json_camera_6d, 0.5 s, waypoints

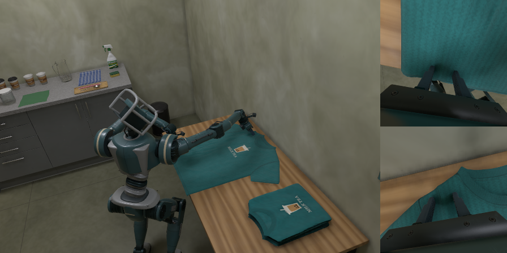R 453 39 2144, 53 61 59, 31 50 -81, 43. L -108 189 2026, 10 82 56, 33 50 -80, 44. Base. Camera 2095, -10 -82 -56
{"right": {"position": [0.453, 0.039, 2.144], "rotation": [0.788, -0.611, -0.076, 0.311, 0.502, -0.807], "gripper": 0.043}, "left": {"position": [-0.108, 0.189, 2.026], "rotation": [0.940, -0.261, 0.219, 0.326, 0.503, -0.800], "gripper": 0.044}, "base": [0.000, 0.000, 0.000]}

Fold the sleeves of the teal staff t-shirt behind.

{"right": {"position": [0.454, 0.044, 2.147], "rotation": [0.788, -0.611, -0.076, 0.311, 0.502, -0.807], "gripper": 0.039}, "left": {"position": [-0.107, 0.192, 2.027], "rotation": [0.940, -0.261, 0.219, 0.326, 0.503, -0.800], "gripper": 0.038}, "base": [0.000, 0.000, 0.000]}
